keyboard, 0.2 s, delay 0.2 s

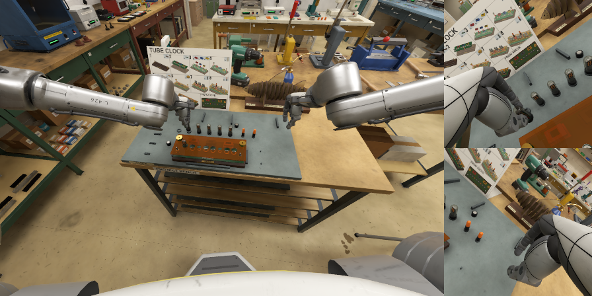R 243 388 452, 0 100 0, -6 0 100, 10, tips 15 32 134, 17 70 135, 7 47 80, -11 43 71. L -146 435 504, 0 100 1, -11 1 -99, 4, tips 16 -35 134, 17 -64 135, 7 -47 71, -11 -45 62. Base. Head -4 50. Camera 556, 0 77 64, 100 0 0

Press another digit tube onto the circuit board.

L> d9 f3 s29 x4 middle 0 -1 0
